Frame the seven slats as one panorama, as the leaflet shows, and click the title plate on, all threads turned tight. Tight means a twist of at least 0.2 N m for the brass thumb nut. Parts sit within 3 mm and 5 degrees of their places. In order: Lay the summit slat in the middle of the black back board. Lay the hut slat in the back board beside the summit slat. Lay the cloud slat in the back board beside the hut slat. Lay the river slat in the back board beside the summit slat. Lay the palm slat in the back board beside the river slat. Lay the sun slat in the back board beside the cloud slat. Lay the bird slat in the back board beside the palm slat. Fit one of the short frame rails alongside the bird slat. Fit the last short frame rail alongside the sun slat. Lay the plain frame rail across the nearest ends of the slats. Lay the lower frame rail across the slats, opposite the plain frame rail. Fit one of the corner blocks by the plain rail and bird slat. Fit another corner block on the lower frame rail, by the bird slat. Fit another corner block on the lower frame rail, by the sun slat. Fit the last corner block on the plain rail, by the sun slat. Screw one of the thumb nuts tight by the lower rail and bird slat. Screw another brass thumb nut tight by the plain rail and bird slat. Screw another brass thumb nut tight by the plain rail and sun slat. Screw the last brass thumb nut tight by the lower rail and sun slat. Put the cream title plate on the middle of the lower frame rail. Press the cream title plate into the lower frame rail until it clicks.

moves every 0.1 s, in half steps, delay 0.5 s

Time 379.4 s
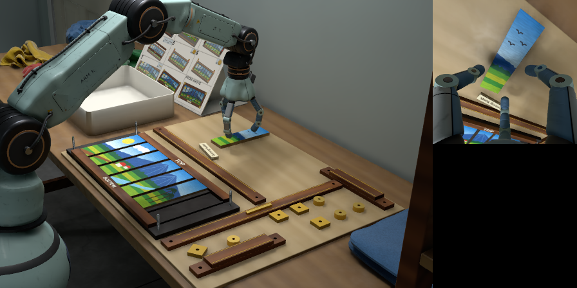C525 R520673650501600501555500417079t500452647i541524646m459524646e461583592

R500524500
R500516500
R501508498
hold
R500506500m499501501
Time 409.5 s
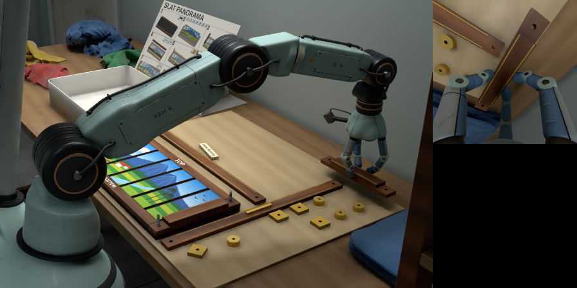C525 R592671586500600500583500556034t500470647i519513645m484513645e513594550

B475532500
B474534499
B473536499
B473536500
B473536500
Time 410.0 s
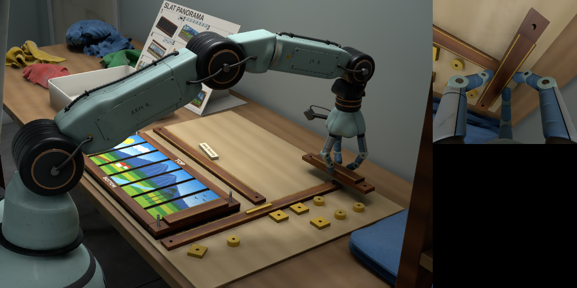C525 R579670591500600500583500556034t500469647i519513645m484513645e502594554

B474535500
R500500500 B476532500
B478529500
B481525500
B484521500
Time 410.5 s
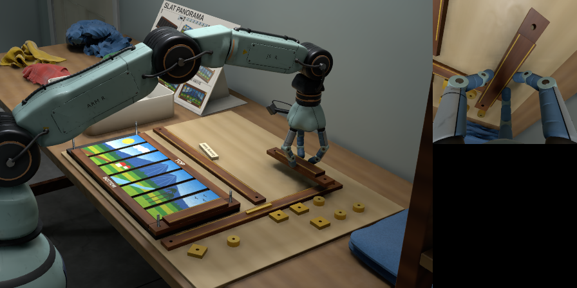C525 R556670599500600500583500556034t500469647i520513645m484513645e480594562

B487516500
B492511500
B496506500
hold
Ri499494499m501493499
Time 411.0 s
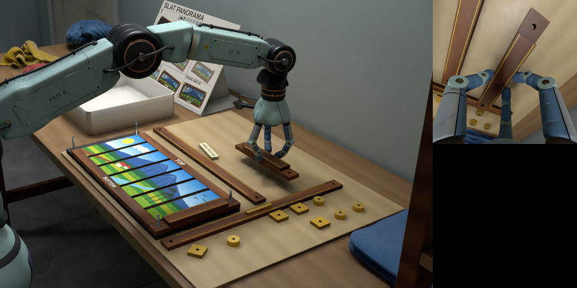C525 R537670605500600500583500555034t500469647i520513645m484513645e460594569

hold
Ri497497499m504495498
hold
hold
R500496500
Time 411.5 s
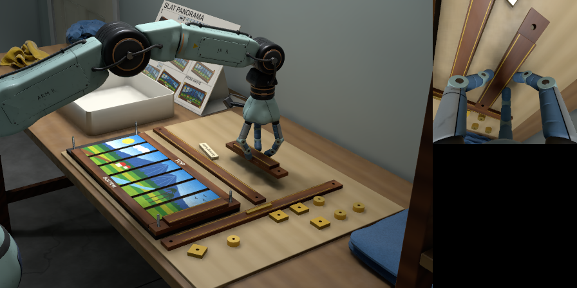C525 R532670607500600500583500555034t500469647i520513645m484513645e454594571

R500476500
R497450501
R489434504500502500500
R474430508500508500500i498495498m503493498
R443450517500520500500
